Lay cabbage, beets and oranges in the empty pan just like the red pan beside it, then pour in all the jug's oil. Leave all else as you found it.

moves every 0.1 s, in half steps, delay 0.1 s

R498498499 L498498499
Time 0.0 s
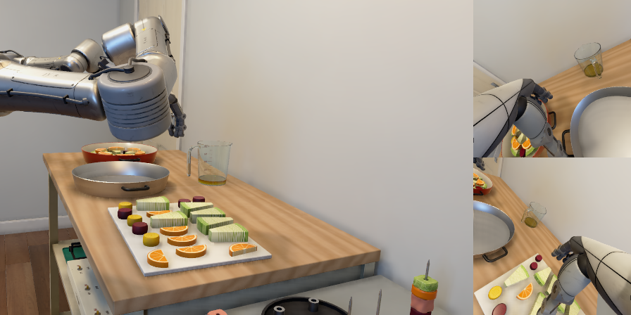C511 R450541517500600500569500573104t509490633i525612635m507613635r489613631e458514419 L400544622500600500431500427104t509510633i525388635m507387635r489387631e298509631

B500497495
B500489481
B499478463
B499469447
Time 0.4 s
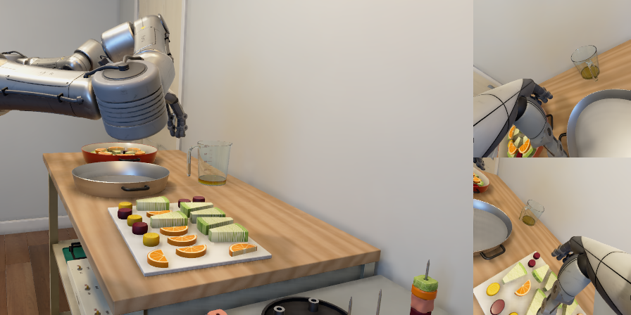C511 R452540512500600499571500570104t509490633i525612635m507613635r489613631e458514415 L406544619500600499429500430104t509510633i525388635m507387635r489387631e302509630

R507502488 L507496488 B498463437
B498461432
B498462435
B498468445
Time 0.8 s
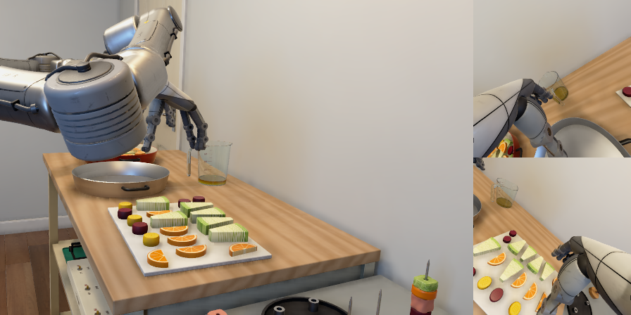C511 R468541468500600500584500555104t509490633i525612635m507613635r489613631e453514371 L444544582499600500416500445104t509510633i525388635m507387635r489387631e346508615

B499477460
B499488479
hold
hold
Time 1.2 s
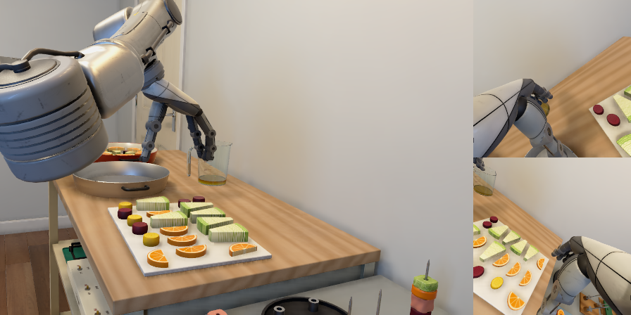C511 R471541452500600500587500549104t509490633i525612635m507613635r489613631e449514357 L455544568499600501413500452104t509510633i525388635m507387635r489387631e360509608

hold
hold
hold
hold
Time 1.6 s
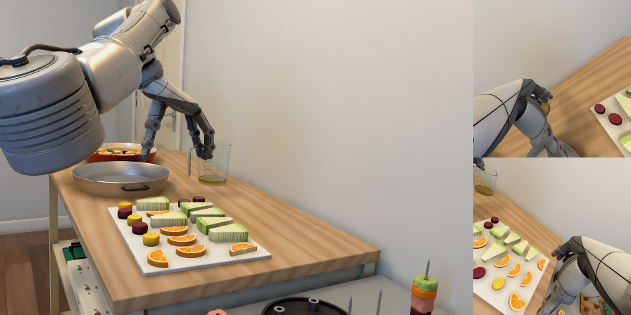C511 R471541453500600500587500549104t509490633i525612635m507613635r489613631e449514357 L455544569500600500413500452104t509510633i525388635m507387635r489387631e360509608

hold
hold
hold
Li498500500m499510500r500504501
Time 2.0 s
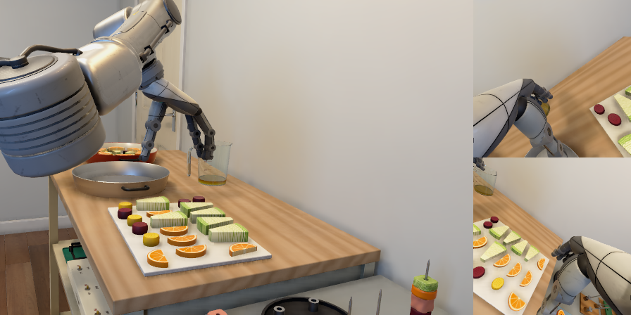C511 R471541453500600500587500549104t509490633i525612635m507613635r489613631e449514357 L455544568500600500413500452104t509510633i525388635m507387635r489387631e360509608

Li495500500m498537491r499525499
Li493500500m499559467r499561478
Li494500500m501552450r500564450
Li496500500r502541444
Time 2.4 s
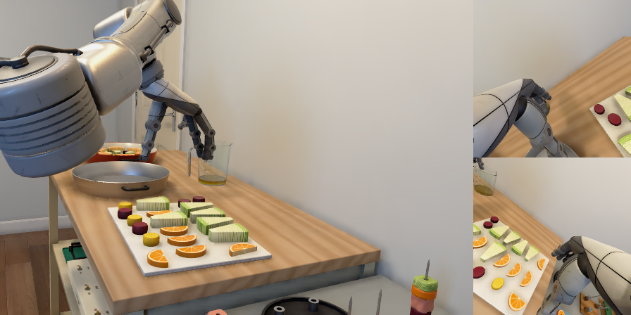C511 R471541453500600500587500549104t509490633i525612635m507613635r489613631e449514357 L455544568500600500413500451082t509510633i519388635m505437616r487432622e360509608

Lr502511461
Lm501502492r501501488
Lm500500495r500500495
R500498494500502500500 L499498496500502500500t501496501i500503501m500500496r500500498
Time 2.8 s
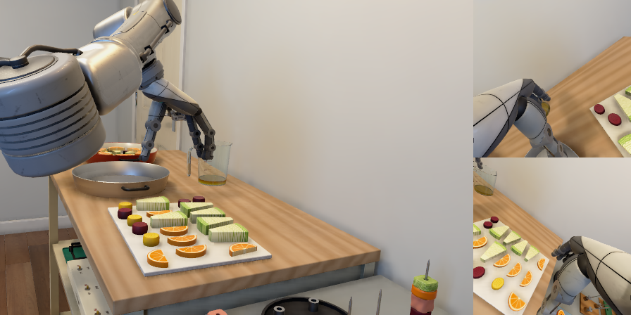C511 R471541453500600500587500549104t509490633i525612635m507613635r489613631e449514357 L455544568500600500413500451073t509510633i516390635m507453582r489457574e360509608

R509496479500506500500 L506498484500510500500t501492501i500506501
R520494459500510500500 L515498469500520500500t502490500i500509500
R532490440500516500500 L524500457500532500500t502489500i500510500
R540488425500522500500 L527504447499540498500t502490500i500509500
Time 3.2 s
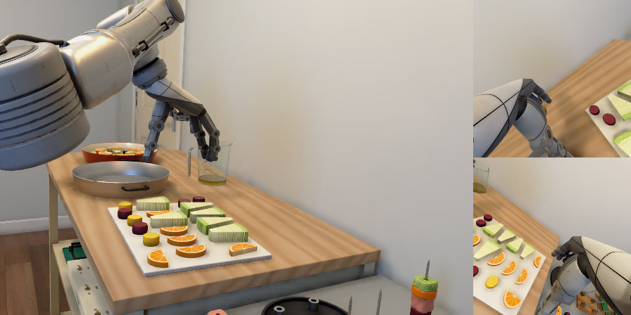C511 R475540446500600500591500542104t509490633i525612635m507613635r489613631e443510350 L458544563499600500407499463057t510499634i517400636m506453580r489457571e363509606

R546488417500524500500 L532510442499544498500t502490500i500510500
R549488412499526498500e443456455 L534514439499546498500t502490500i500511500
R551486412499526498500e447460462 L534518441500548500500t502489500i500510499
R551486410499526498500e451464470 L534522439499550498500t500495500i500504500
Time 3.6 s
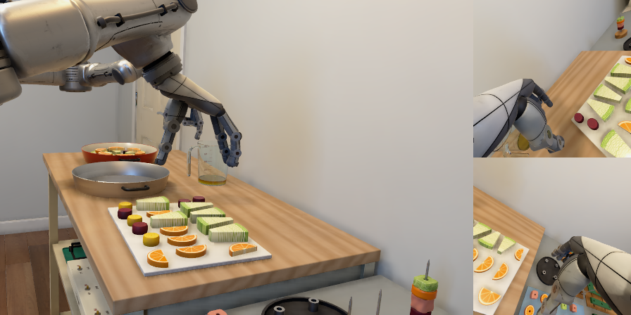C511 R484538430500600500596500528104t509490633i525612635m507613635r489613631e434503342 L465546552500600501400500491041t512489634i517411636m506453580r489457571e368511604

R551486410500526500500e460480475 L532526440498550499500t500502500
R549488411500526500500e472504480 L530530442498548499500t500501500i500502500
R548488409498528499500e484518488 L531532446499548498500t500498500
R549488411498528499500 L531536446499548498500t501497500
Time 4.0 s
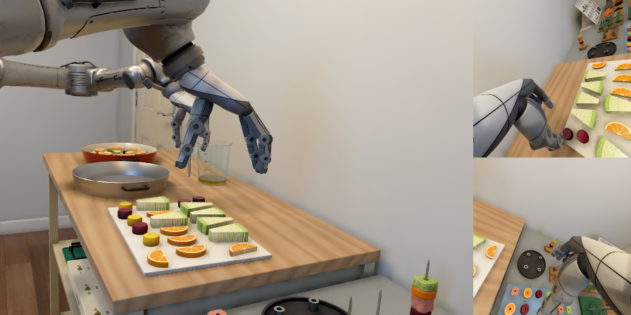C511 R495535412499600501599501510104t509490633i525612635m507613635r489613631e425499336 L472552540500600500403500525037t512487634i517414635m506453580r489457571e375514599

R549486411498526499500 L531536446499548498500t501497500
R551486410498526499500 L529540447498548501500t501490499i501512499m500500499r500500499
R549486411498526499500 L528540449498548501500t500502500i499500500
R547486413498526501500 L526542450499548498500t500501500i499498500m500500501r500499500
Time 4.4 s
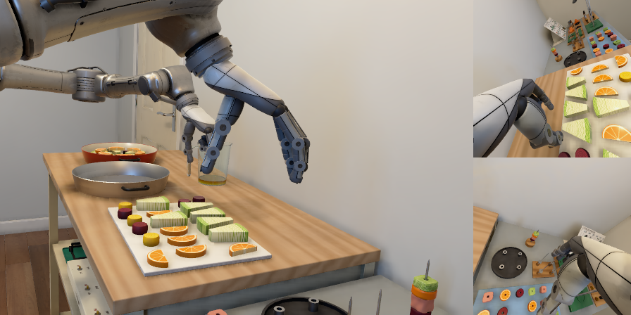C511 R508533391500600501599500489104t509490633i525612635m507613635r489613631e422503334 L480561528499600500420499560026t514479634i517422635m506453579r489457571e385518589

R544488422498524501500 L525544452499548498500m500500501r500500501
R536488434498520499500 L523546455499548498500i500498500
R527492452498516499500 L523542461499544498500
R514494467499510498500 L518536466499536498500
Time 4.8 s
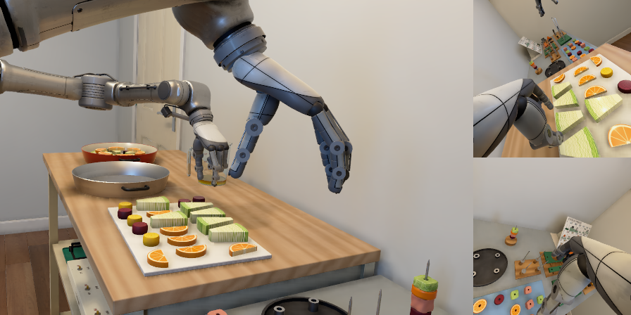C511 R516531378499600500597501476104t509490633i525612635m507613635r489613631e422501334 L485570519500600500442500581032t513483634i516416635m506453580r489457572e392522581

R504494484 L512526474500526500500
L506516484500518500500
L502506493
R494498502
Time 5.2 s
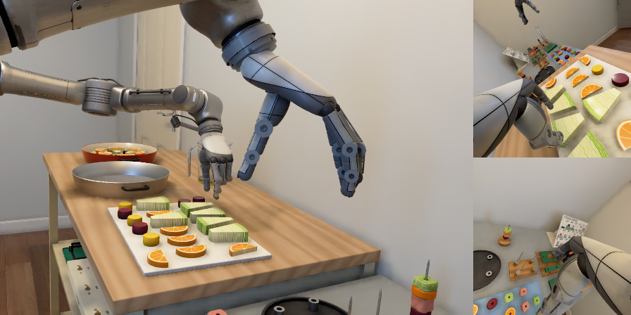C511 R518530375500600500596500473104t509490633i525612635m507613635r489613631e422501334 L488575514500600500457500590032t513483634i516416635m506453580r489457572e398525572

L496498501
hold
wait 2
R494496500 L496496499
R492496500 L494496500
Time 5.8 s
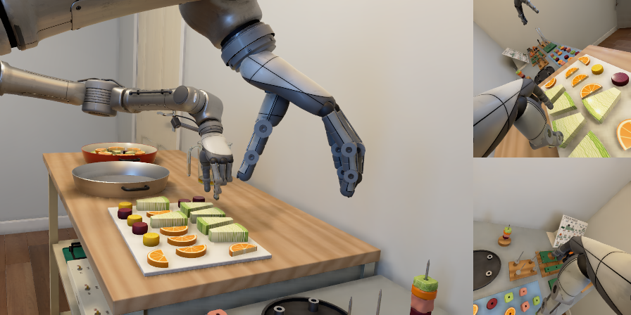C511 R518531375500600500596500473104t509490633i525612635m507613635r489613631e422501334 L488575514500600500457500590032t513483634i516416635m506453580r489457572e398525572

R492496500
hold
hold
hold
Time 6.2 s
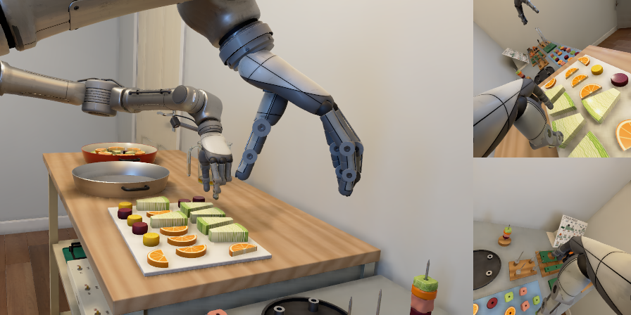C511 R517530375500600500596500473104t509490633i525612635m507613635r489613631e422501334 L487575514500600500456500590032t513483634i516416635m506453580r489457572e398525572

L495526503502502499500e502508493
L495554505e499524490
L495564505e499532488
L497554503499500498500t500498500i500501500
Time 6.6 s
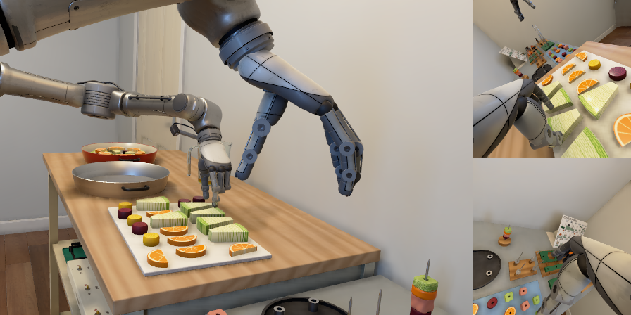C511 R517530375500600500596500473104t509490633i525612635m507613635r489613631e422501334 L487582515500600500457500590032t513483634i516416635m506453580r489457572e398527572

L497540503t501495500i500505500
L496526501
L496514501i500505500
Lt500499500i500501500
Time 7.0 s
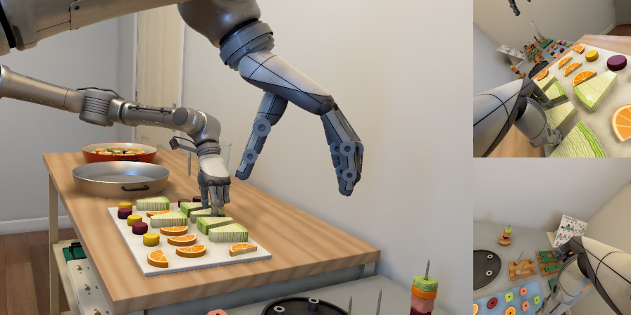C511 R517530375500600500596500473104t509490633i525612635m507613635r489613631e422501334 L487590515500600500457500590027t514480634i516419635m507453580r489457572e397532571

Lt500495499i500505499m500500498r500500498
L498494501t500491499i501509499m500500496r500500497
L498480501t500490498i501510498r500500497
L496462501t500489498i501511498m500500497r500500497
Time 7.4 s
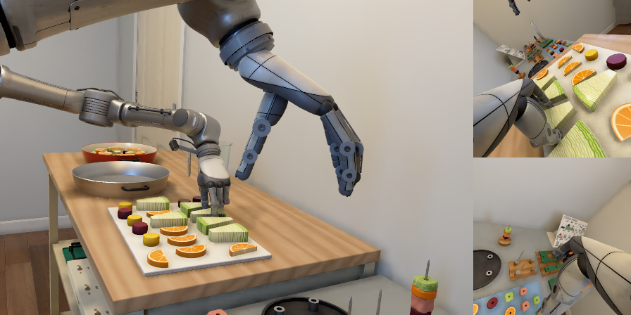C511 R517530375500600500596500473104t509490633i525612635m507613635r489613631e422501334 L487589515500600500457500590025t514478634i517421635m507453577r489457569e397532571

L491436506500506500500t501489498i501511498m500500497r500500497
L482422519500510500500t500489498m500500497r500500497
L467422546500514500500t500489498m500500497r500500497
L447440572500514500500t500489498m500500497r500499497e467468556
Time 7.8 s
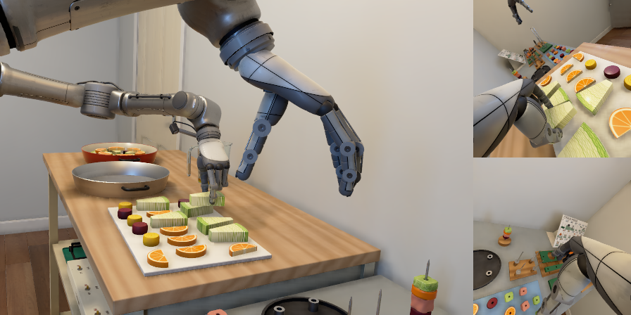C511 R517530375500600500596500473104t509490633i525612635m507613635r489613631e422501334 L484576519501600501463500593024t514477634i517422635m507453574r489457566e396526576

L435462592500516500500t500489498m500500497r500499497e451478567
L431482599499516502500t500490498m500500497r500499497
L429496599499516502500t500490498m500500497
L429498599501516502500t500490498m500499497r500499498
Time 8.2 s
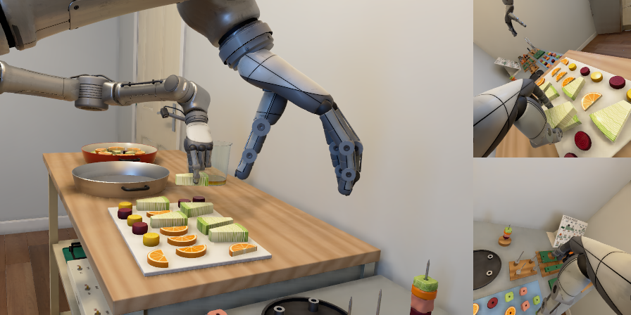C511 R517530375500600500596500473104t509490633i525612635m507613635r489613631e422501334 L473571535501600500472500596024t514477633i517422635m507453570r489456562e387523587

L429500599501516502500t500490498
L429498599501516502500t500490498r500499499e442492546
L429500599501516502500t500490498r500498499
L430500601501516502500t500490498
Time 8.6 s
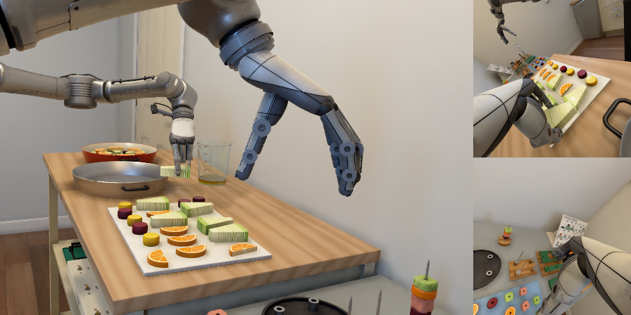C511 R517530375500600500596500473104t509490633i525612635m507613635r489613631e422501334 L459571555501600501482500598024t514477633i517422635m507452568r489454561e374523598

L429500599499516502500t500490498
L429498599501514502500t500490498
L429502599501514502500t500490498e453490527
L431506597501516502500t500490498e454490522
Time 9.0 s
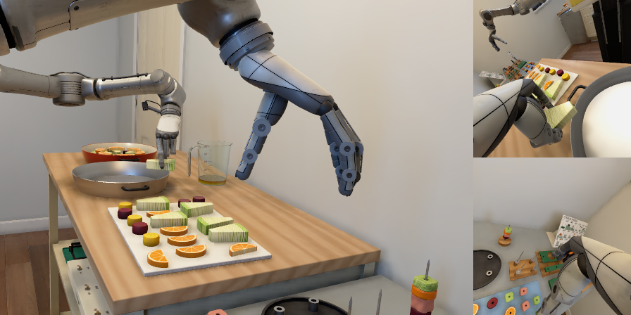C511 R517530375500600500596500473104t509490633i525612635m507613635r489613631e422501334 L443571578501600500494500600024t514477633i517422635m507452568r489453560e358522607

L438518587501514502500t500490498e465500516
L449528573501512502500t500490498e473506509
L465536549501510502500t500490498
L480534526500508500500t500490499
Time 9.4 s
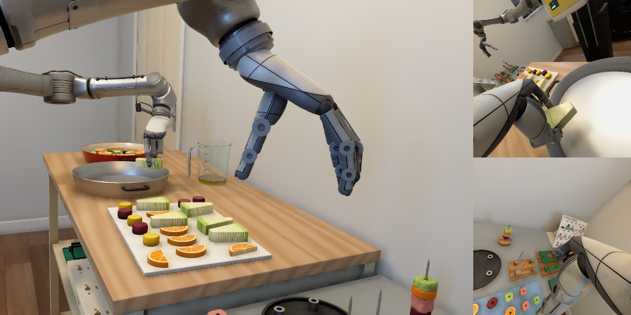C511 R517530375500600500596500473104t509490633i525612635m507613635r489613631e422501334 L433576592500600500503500600024t514477633i517422635m507452568r489453560e352523610

L492522508t500490499
Lt500490498
Lt500489498
Lt500489498
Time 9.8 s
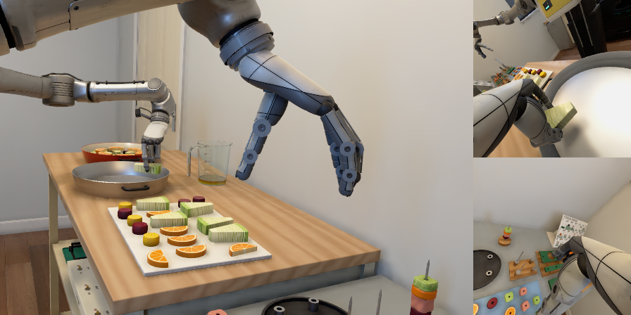C511 R517530375500600500596500473104t509490633i525612635m507613635r489613631e422501334 L433579593501600500505500600024t514477634i517422635m507452568r489453560e352524610

L494502502t500489498
L490522503501494502500t500490498
L485544504501490502500t500490498
L488552503t500490498
L492546502t500489498
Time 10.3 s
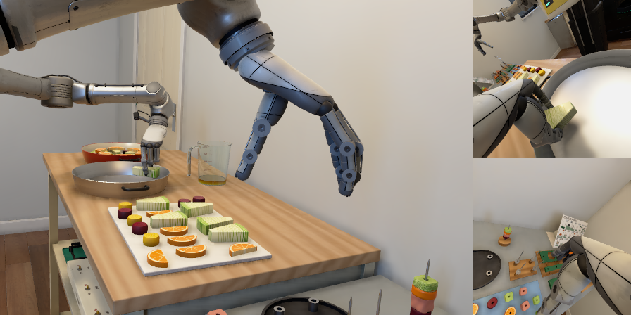C511 R517530375500600500596500473104t509490633i525612635m507613635r489613631e422501334 L431585594499600500500500600024t514477634i517422635m507452568r489453560e349528610

L498532501t500489498
L498520501t500492499i501508499
L498508501t500497500i500503500
Lt500501500i500499500
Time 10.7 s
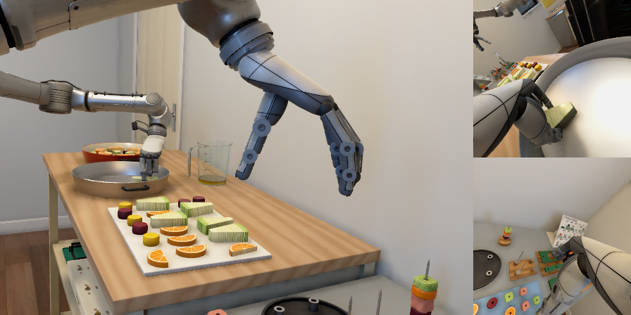C511 R517530375500600500596500473104t509490633i525612635m507613635r489613631e422501334 L431592594499600500500500600025t514477634i517422635m507452568r489453560e350530609

hold
L496496501t500501500i500499500
L496482501t500501500
L498464499t500501500i500499500
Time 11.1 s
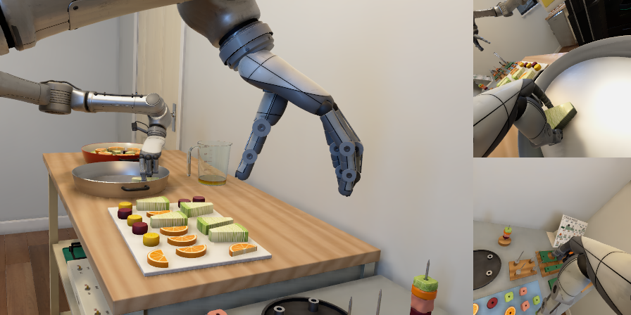C511 R517530375500600500596500473104t509490633i525612635m507613635r489613631e422501334 L431591594499600500500500600028t514480634i516420635m507452568r489453560e349530610

L500440494499496498500
L507424486500492500500m500500501r500501501e502462506
L519424464500490500500t500502500i500497500m500501506r500502505e517462502
L536434439500488500500m500502508r500503507
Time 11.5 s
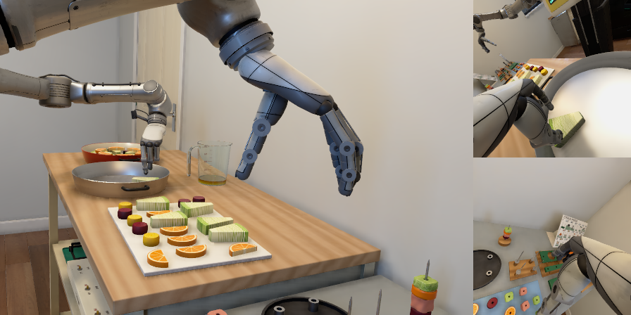C511 R517530375500600500596500473104t509490633i525612635m507613635r489613631e422501334 L433577590500600501496499600029t514480634i516418635m507452569r489454561e350523611

L547458421500488500500t500502500m500502508r500503507
L555476411498488501500m500500506r500501506
L556492407498488499500m500499504r500500504
L556498407499488498500m500499503r500500503e556508471
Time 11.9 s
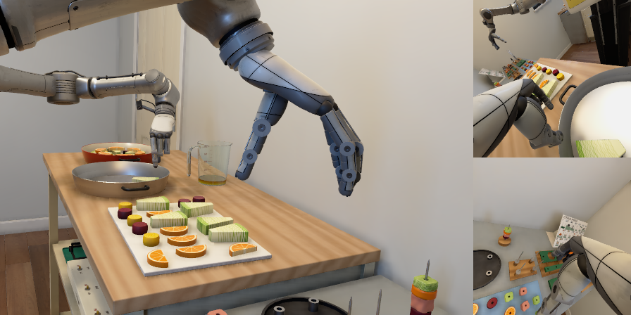C511 R517530375500600500596500473104t509490633i525612635m507613635r489613631e422501334 L444571573499600500487500599031t513482634i516416635m507453578r489456570e358523607

L556498407499488498500e560504468
L555498405499490498500e559502466
L555500405499490498500
L556500407499488498500
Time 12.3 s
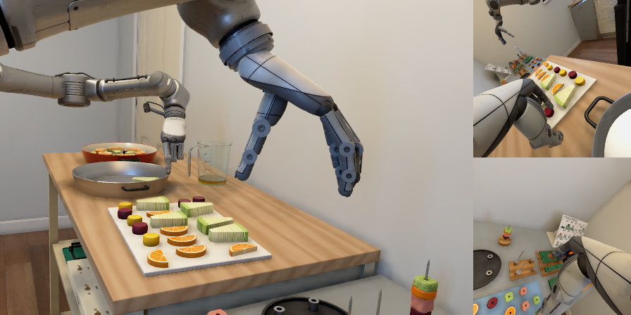C511 R517530375500600500596500473104t509490633i525612635m507613635r489613631e422501334 L456571554499600501480499598031t513482634i516416635m507453580r489457571e371523601

L556498407499488498500
L556500407499488498500
L556500407499488498500e562500444
L556500407499488498500e561498440
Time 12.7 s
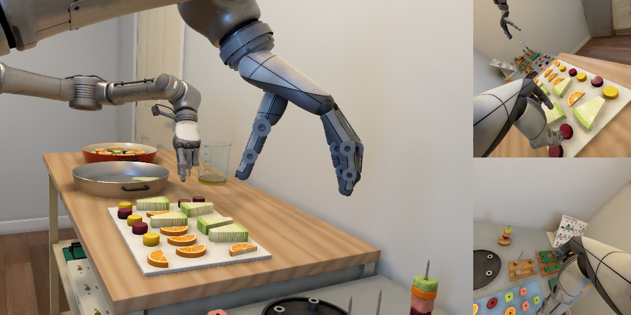C511 R517530375500600500596500473104t509490633i525612635m507613635r489613631e422501334 L468572534499600500471499596031t513482634i516416635m507453580r489457571e383524590

L556498407499488498500e563498434
L556500407499488498500e558500431
L556500407499488498500
L555504409501488496500
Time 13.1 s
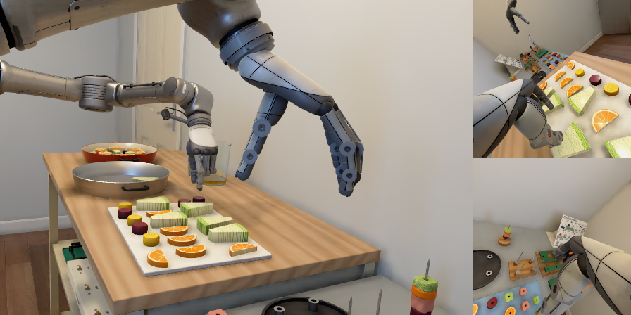C511 R517530375500600500596500473104t509490633i525612635m507613635r489613631e422501334 L479572517499600500465499594031t513482634i516416635m507453580r489457571e393523581

L549510419501490496500
L540518432499490498500
L529524453499492498500
L516524475
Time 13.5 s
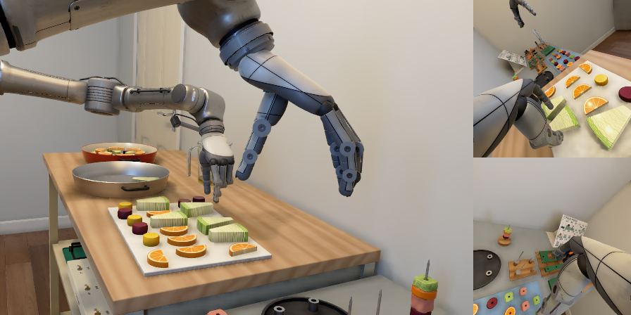C511 R517530375500600500596500473104t509490633i525612635m507613635r489613631e422501334 L489574501499600500458499591031t513482634i516416635m507453580r489457571e402524566

L504516491
L498506499499498498500
L496500501
hold
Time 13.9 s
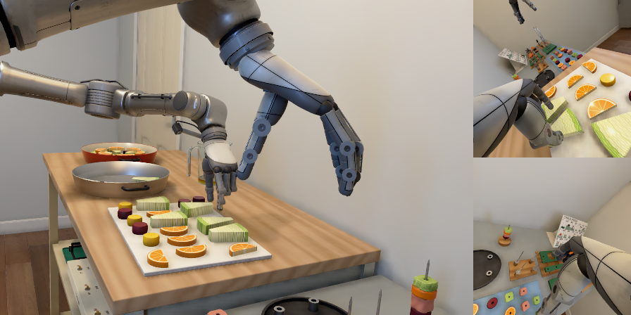C511 R517530375500600500596500473104t509490633i525612635m507613635r489613631e422501334 L490577499500600500456500590031t513482634i516416635m507453580r489457571e404526562

L499502502
L499520502
L496538501e501518489
L496548501e499522488
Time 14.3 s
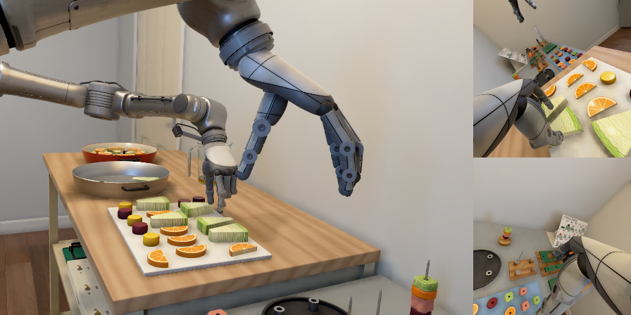C511 R517530375500600500596500473104t509490633i525612635m507613635r489613631e422501334 L491580499500600500456500590031t513482634i516416635m507453580r489457571e404527562

L496548501499500498500t500499500i500501500e499524488
L496538501t501496500i500505500
L496526501
L496514501t501496500i500505500
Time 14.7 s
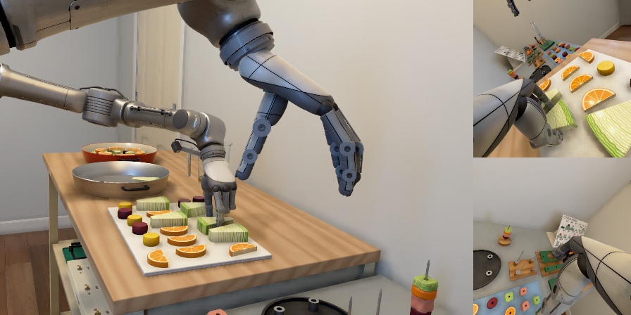C511 R517530375500600500596500473104t509490633i525612635m507613635r489613631e422501334 L491589499500600500457500590028t514480634i516419635m507453580r489457571e403531561

Lt501497500i500505500
Lt500499500i500502500
L498494501t500495499i500506499m500500498r500500499
L498482501t501490498i501509498m500500496r500500497
L496462501t500489498i501510498
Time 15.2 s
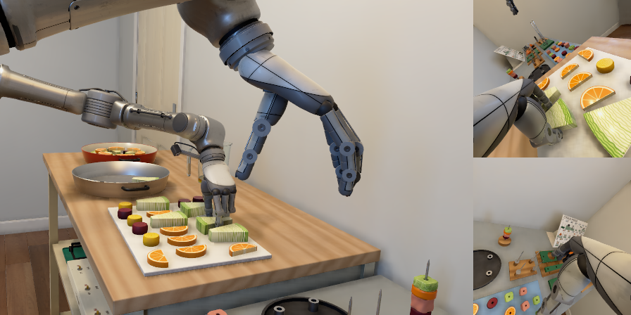C511 R517530375500600500596500473104t509490633i525612635m507613635r489613631e422501334 L491590499500600500456500590025t514478634i516422635m507453579r489457571e403532560

L489438507500504500500t500489498i501511498m500500497r500500497
L481422515500506500500t500489498m500500497r500500497
L460424535500508500500t500489498i501511498m500500497r500500497
L438438556500510500500t500489498m500500497r500500497e465472571
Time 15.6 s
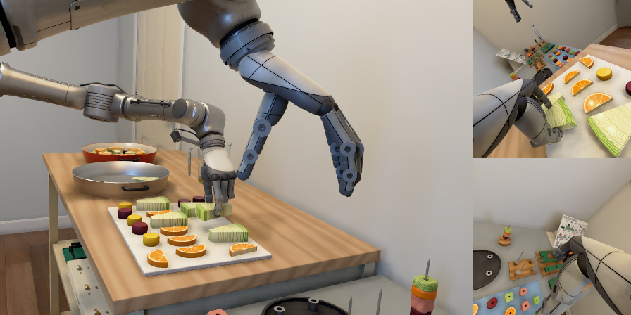C511 R517530375500600500596500473104t509490633i525612635m507613635r489613631e422501334 L489580500500600500458500591023t514477634i516423635m507453575r489457567e402527564

L420462573498510501500t500489498m500500497r500499497e450484586
L415480578499510502500t500489498m500500497r500499497
L414494581499510502500t500489498m500500497r500499497
L413498579501510502500t500489498m500499497
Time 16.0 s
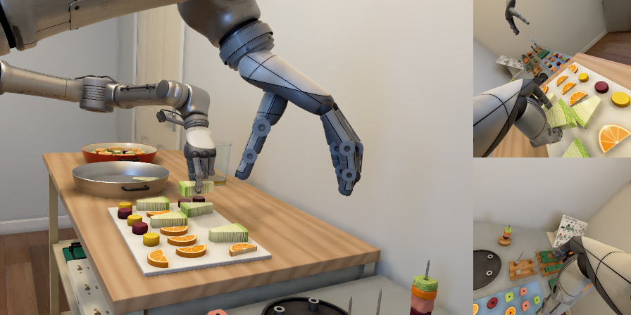C511 R517530375500600500596500473104t509490633i525612635m507613635r489613631e422501334 L473571515501600500465500594023t514477634i516423635m507453571r489456563e389524585

L413500579501510502500t500489498r500499498
L413500579501510502500t500489498m500499498
L414500581499510502500t500489498r499498499e423496560
L412500581499510502500t500489498
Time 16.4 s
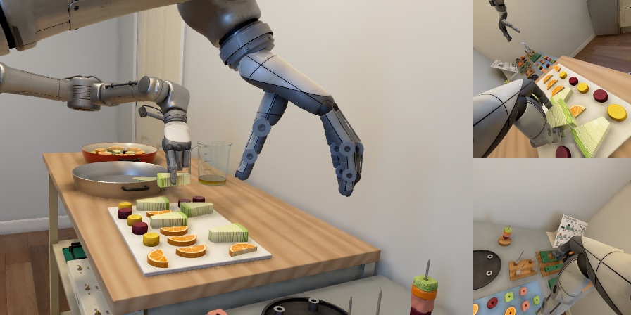C511 R517530375500600500596500473104t509490633i525612635m507613635r489613631e422501334 L458571529502600500471500596023t514477634i516423635m507452568r489455561e376525596

L412500581501512502500t500489498
L413500579501512502500t500489498
L414500581499510502500t500489498
L414500581499510502500t500489498
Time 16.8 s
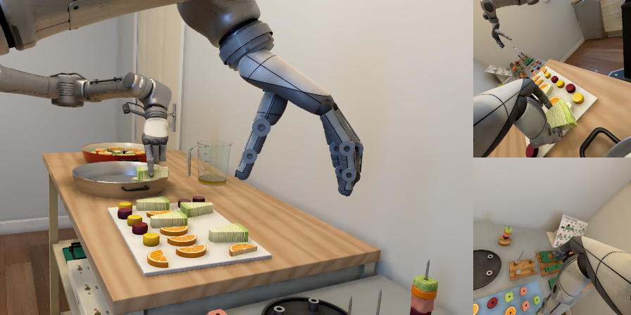C511 R517530375500600500596500473104t509490633i525612635m507613635r489613631e422501334 L439571547502600500479500598023t514477634i516423635m507452567r488453560e354523609

L414500581501510502500t499489498e419484530
L414500581501510502500t499489498e420480525
L414500581501510502500t499489498e419480521
L412500581501510502500t499489498e418478518
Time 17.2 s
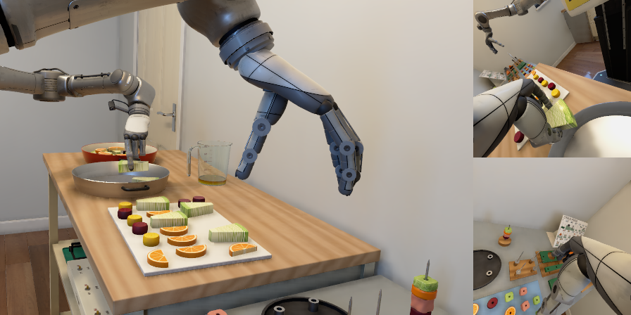C511 R517530375500600500596500473104t509490633i525612635m507613635r489613631e422501334 L424571561501600500485500599024t514477634i516423635m507452567r488453560e340521614

L414500581501510502500t499489498e419478513
L414500581499510502500t499489498e422478508
Re505500503 L413504579499510502500t499489498e427476505
L415508578501510502500t499489498e430476502
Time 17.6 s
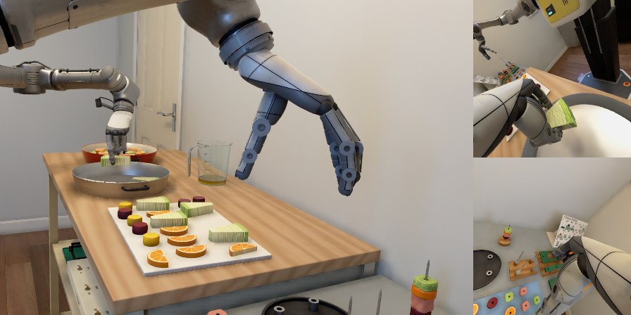C511 R517530375500600500596500473104t509490633i525612635m507613635r489613631e422501334 L405571579501600500493500600023t514477634i516423635m507452567r488453560e318514617

L424520572501508502500t499489498e442488499
L439528558501508502500t499489498e456492499
L460534537501506502500t499489498
L478532520501504502500t499489498
